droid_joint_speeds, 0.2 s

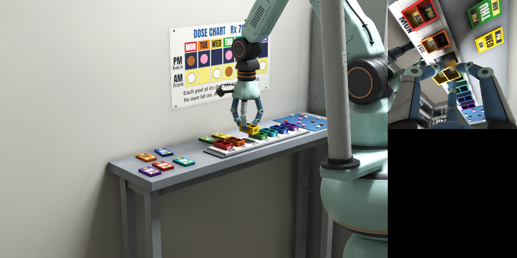R joints -2 23 116 -1 34 54, 426 15 916, 1 0 -100, 62 -79 1, 30, tips 0 -25 146, 16 9 146, -21 12 146. Torso joints 280. Base. Camera -861 1261 1416, 75 -60 -28, -63 -78 -2

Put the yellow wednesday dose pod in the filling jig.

[-0.05, 0.10, 0.03, 0.01, -0.10, 0.47, 0.90, 0.000, 0.000, 0.000, 0.000, 0.000, 0.000, 0.000, 0.000, 0.000, 0.000, 0.000, 0.000, 0.00]
